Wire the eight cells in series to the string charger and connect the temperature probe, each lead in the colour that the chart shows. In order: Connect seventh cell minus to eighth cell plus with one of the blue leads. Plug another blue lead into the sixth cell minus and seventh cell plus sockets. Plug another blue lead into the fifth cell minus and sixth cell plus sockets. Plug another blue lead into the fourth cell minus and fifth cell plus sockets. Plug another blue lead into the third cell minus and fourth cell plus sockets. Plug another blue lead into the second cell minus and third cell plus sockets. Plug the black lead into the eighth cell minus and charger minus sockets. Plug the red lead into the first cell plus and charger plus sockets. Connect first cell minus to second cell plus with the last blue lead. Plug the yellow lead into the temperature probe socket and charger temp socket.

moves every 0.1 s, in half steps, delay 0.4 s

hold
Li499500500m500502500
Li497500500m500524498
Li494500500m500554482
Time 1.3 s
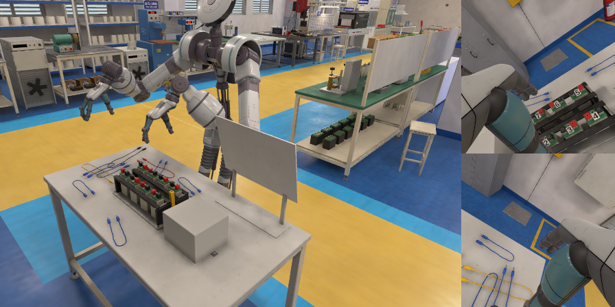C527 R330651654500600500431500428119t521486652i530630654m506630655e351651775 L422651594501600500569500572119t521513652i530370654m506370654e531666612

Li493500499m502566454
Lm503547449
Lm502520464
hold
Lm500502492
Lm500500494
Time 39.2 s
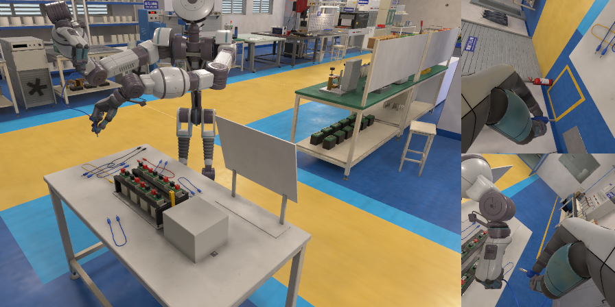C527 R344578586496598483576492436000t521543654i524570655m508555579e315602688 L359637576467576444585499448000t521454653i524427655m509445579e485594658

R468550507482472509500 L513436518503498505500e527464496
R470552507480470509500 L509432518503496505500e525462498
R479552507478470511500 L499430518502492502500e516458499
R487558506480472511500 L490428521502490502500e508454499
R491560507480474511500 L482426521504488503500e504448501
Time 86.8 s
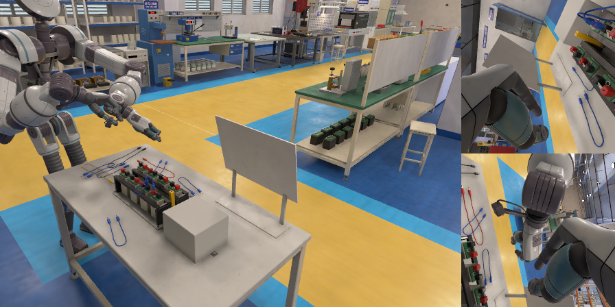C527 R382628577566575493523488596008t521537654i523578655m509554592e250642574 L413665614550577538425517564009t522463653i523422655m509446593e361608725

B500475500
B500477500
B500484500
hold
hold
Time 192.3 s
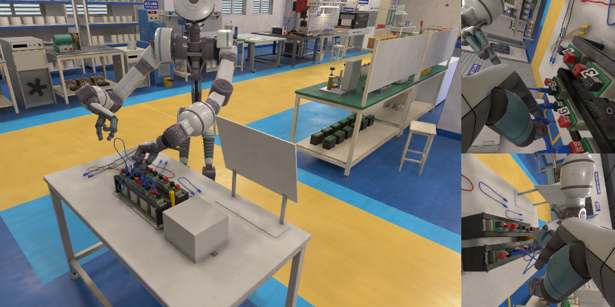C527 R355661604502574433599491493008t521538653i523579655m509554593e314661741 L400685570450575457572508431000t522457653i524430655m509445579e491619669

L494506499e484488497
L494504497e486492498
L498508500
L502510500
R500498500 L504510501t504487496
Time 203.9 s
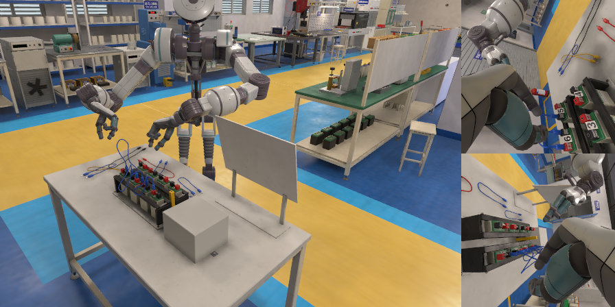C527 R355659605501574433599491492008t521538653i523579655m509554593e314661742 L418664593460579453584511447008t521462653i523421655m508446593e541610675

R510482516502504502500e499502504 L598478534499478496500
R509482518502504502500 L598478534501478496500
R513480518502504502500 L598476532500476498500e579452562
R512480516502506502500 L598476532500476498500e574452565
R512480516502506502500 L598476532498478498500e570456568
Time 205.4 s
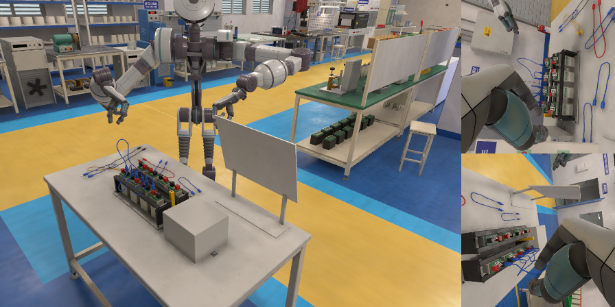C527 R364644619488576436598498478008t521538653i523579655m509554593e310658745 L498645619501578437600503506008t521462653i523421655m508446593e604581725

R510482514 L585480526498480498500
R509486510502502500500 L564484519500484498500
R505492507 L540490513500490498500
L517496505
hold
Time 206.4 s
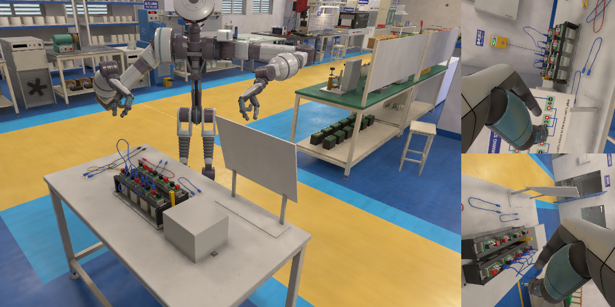C527 R367637625483577438596500474008t521538653i523579655m509554593e308656744 L532638630520577439595500532008t521462653i523421655m508446593e615579757

B495488468
B493483457
B491479446
B490475437
B488473429
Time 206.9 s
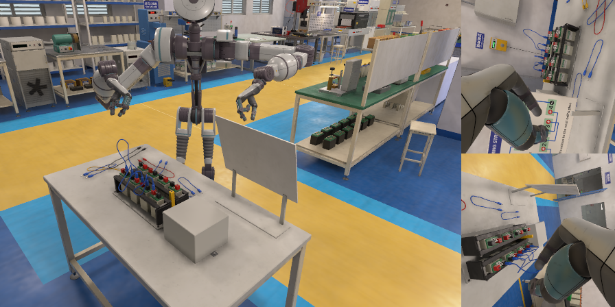C527 R362637628481577439596500471008t521538653i523579655m509554593e307656747 L526638627518577439596501529008t521462653i523421655m508446593e614579754

B487472424
B486471421
B486470420
B486470422
B487472426
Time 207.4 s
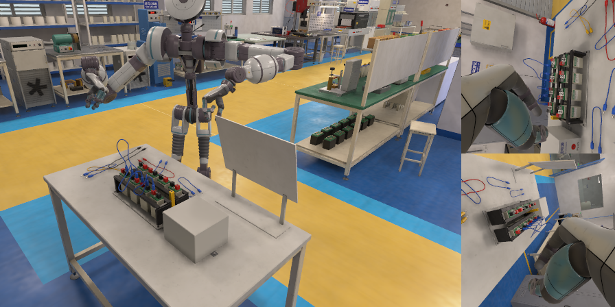C527 R317637655468577444587500451008t521538653i523579655m509554593e291656781 L478638619504577436600500507008t521462653i523421655m508446593e594579726

B489474432
B490477439
B492481449
B494485460
B496490473
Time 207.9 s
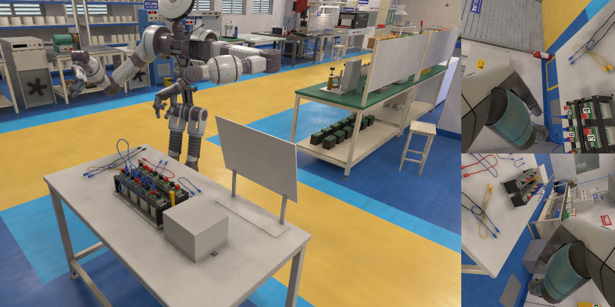C527 R272637704454577455570499428008t521538653i523579655m509554593e283656832 L416637625487577437598500479008t521462653i523421655m508446593e557579694

B498495486
hold
hold
hold
hold
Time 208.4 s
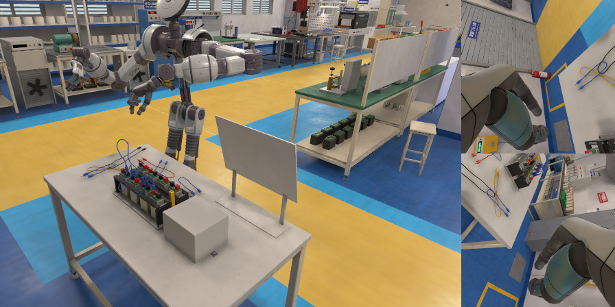C527 R254637735448577462558499419008t521538653i523579655m509554593e284656863 L384637634478577440594500465008t521462653i523421655m508446593e531579680

hold
hold
hold
hold
Lt500501500i500499500
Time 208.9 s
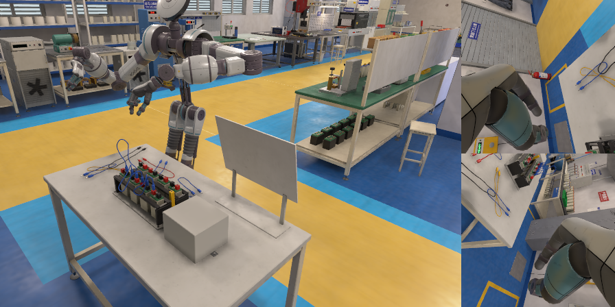C527 R255637734448577463558500418008t521538653i523579655m509554593e284656864 L385638634477577440594500465008t521462653i523421655m508446593e530579680

L498502500504496499500
L492506501508492499500
L486520502515486496500
L482534501523482496500
L478540500527478494500
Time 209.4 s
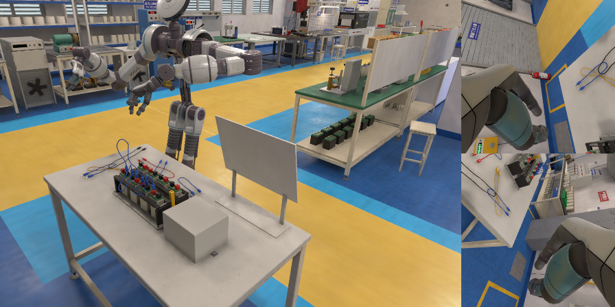C527 R254637734448577463558500418008t521538653i523579655m509554593e284656864 L385638634477577440594500465009t521463653i523421655m508446593e530579680

L476544498530476493500
L476544500530474493500
L478542500528474492500
L477540504526474492500
L475540504526472492500
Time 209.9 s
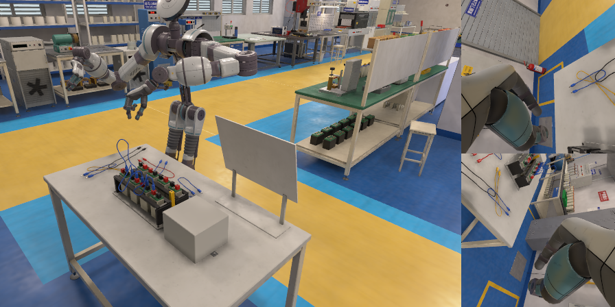C527 R254637735448577463558500418008t521538653i523579655m509554593e284656864 L381644635487586451597502478009t521463653i523421655m508446593e524580675

L475538502524470492500
L475538502524470492500e449502475
L475538504522470491500
L475538504522470489500
L475534504520468489500
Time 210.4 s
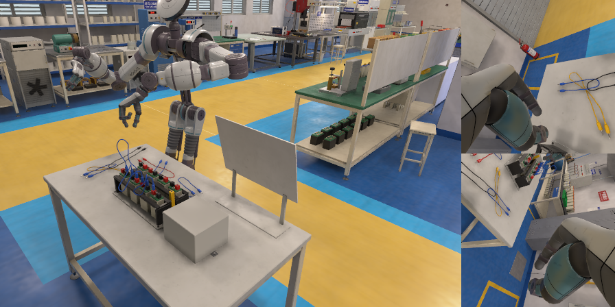C527 R254637735448577463558500418008t521538653i523579655m509554593e284656864 L375657636504597475600497505009t521463653i523421655m508446593e511582667

L475534504518466491500
L475534506516466490500
L475534506516466490500
L473532504514466490500
L473532504512466488500
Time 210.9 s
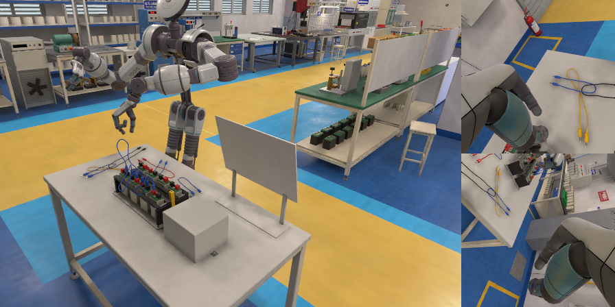C527 R254637735448577463558500418008t521538653i523579655m509554593e284656864 L370666638515599496595486528009t521463653i523421655m508446593e498584661

L473532504510466487500e443506487
L471530503510464489500
L471528503508464489500
L473530504506464489500
L473528504504462488500
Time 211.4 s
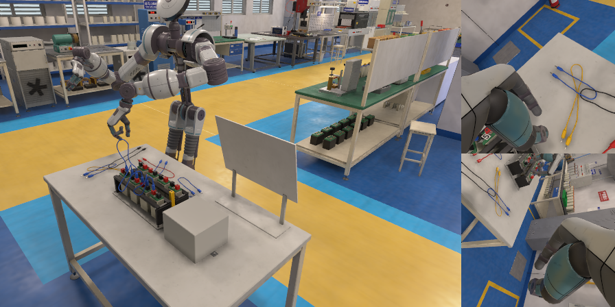C527 R254637735448577463558500418008t521538653i523579655m509554593e284656864 L363676640523596518578471555009t521463653i523421655m508446593e484588657

L473528502504462490500
L471526501502464490500
L473524502500466490500e448506497
L482514501499478494500
hold
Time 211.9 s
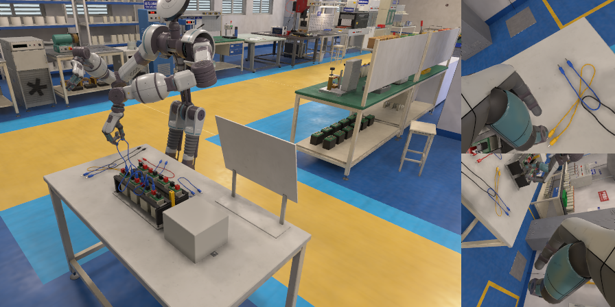C527 R254637735448577463558500418008t521538653i523579655m509554593e284656864 L356683642523592533552460576009t521463653i523421655m508446593e470591655

L502500500
hold
hold
hold
L498502502
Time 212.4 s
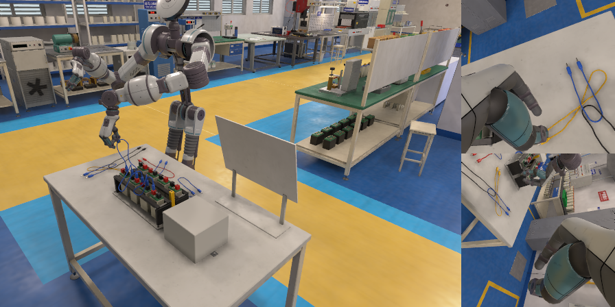C527 R254637735448577463558500418008t521538653i523579655m509554593e284656864 L351687642521590538534457584009t521463653i523421655m508446593e460593654

L500504502
L500504502
hold
L500500500
hold
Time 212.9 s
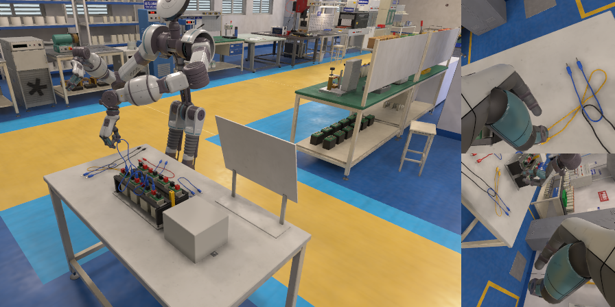C527 R254637735448577463558500418008t521538653i523579655m509554593e284656864 L351687642521590537534457584009t521463653i523421655m508446593e461593654

L498502500500496498500
L488510500499482496500
L478520500497470491500
L471524501495464491500
L472520499493462491500
L472518499491462490500e444506505
